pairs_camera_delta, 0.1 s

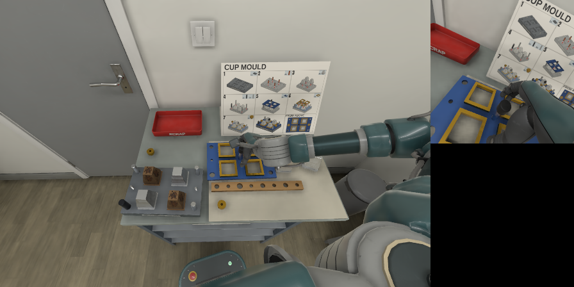R 100 38 675, -23 55 80, 6 -81 58, 76, tips 15 3 125, 24 95 125, 6 92 125, -10 41 65, -22 39 59. Base. Head -16 55. Camera 650, 0 -57 -82

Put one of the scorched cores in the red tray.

position x=-1 y=-15 z=-24 grip=-1 thumb thumb_x=+0 thumb_y=+0 thumb_z=+0 index index_x=+0 index_y=-4 index_z=+0 middle middle_x=+0 middle_y=+0 middle_z=+0 ring ring_x=+0 ring_y=+0 ring_z=+1 little little_x=+0 little_y=+0 little_z=+1 | base forward=+0 left=+0 turn_left=+0.0
